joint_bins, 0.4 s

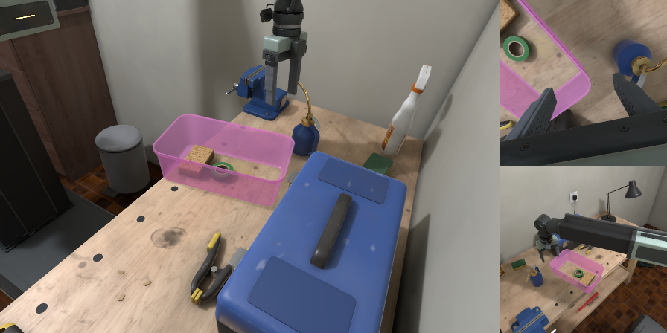R joints -26 280 -4 -86 40, 793 343 217, 9 -3 -100, 24 97 -1, 80. Torso joints 792. Camera 1036 -319 564, -32 69 -65, 87 48 8

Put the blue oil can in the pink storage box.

114 187 119 136 136 185 128
